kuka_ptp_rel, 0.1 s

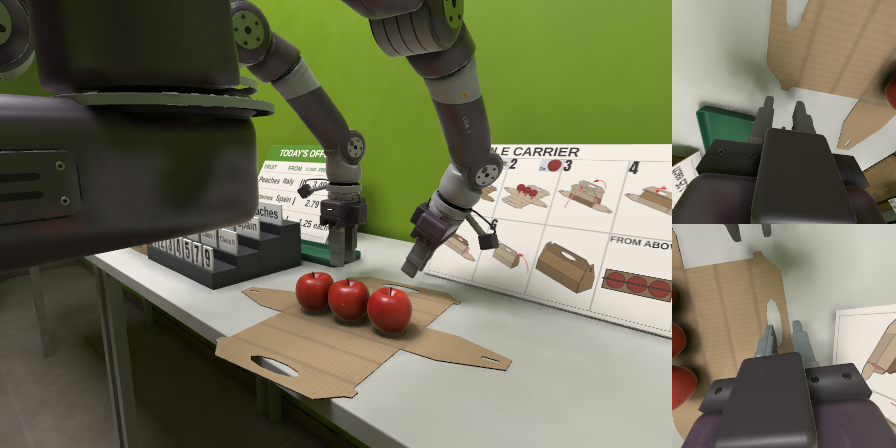R joints 1 71 19 49 44 46 -128, 593 -88 47, 8 50 -86, 99 4 11, 25. L joints -15 69 17 50 -2 44 -71, 568 60 43, 0 3 -100, -100 -4 0, 30. Torso joints 832. Base. Camera -85 -436 277, 77 61 -20, 62 -79 -1

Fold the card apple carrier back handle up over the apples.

R: PTP_REL {A1 -0.04, A2 0.59, A3 -0.26, A4 -0.48, A5 -0.09, A6 0.10, A7 0.17}
L: PTP_REL {A1 -0.08, A2 0.94, A3 -0.24, A4 -0.70, A5 0.00, A6 0.02, A7 0.08}
